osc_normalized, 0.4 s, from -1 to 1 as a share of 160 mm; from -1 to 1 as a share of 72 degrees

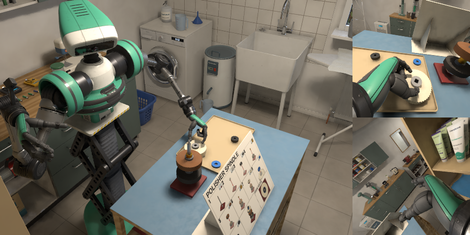R 342 -461 518, 81 49 -32, 51 -86 -3, 96, tips 15 -12 123, 21 106 124, 4 106 125, -13 107 122, -28 104 102. L 436 215 74, 20 -69 -70, -96 -28 0, 32, tips 15 -14 124, 15 -78 125, 7 -44 74, -10 -40 66, -21 -39 59. Base. Camera 1018 -836 1076, -45 68 -58, 84 55 -2

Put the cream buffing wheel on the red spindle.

[0.000, 0.000, 0.000, 0.000, 0.000, 0.000, -1.00, 0.000, 0.000, 0.000, 0.000, 0.000, 0.000, 0.000, 0.000, 0.000, 0.000, 0.000, 0.000, 0.000, 0.000, 0.000, 0.020, -0.048, -0.042, 0.000, 0.000, 0.000, 0.33, 0.000, 0.000, 0.000, 0.000, 0.000, 0.000, 0.000, 0.000, 0.000, 0.000, 0.000, 0.000, 0.000, 0.000, 0.000, 0.000, 0.000, 0.000]
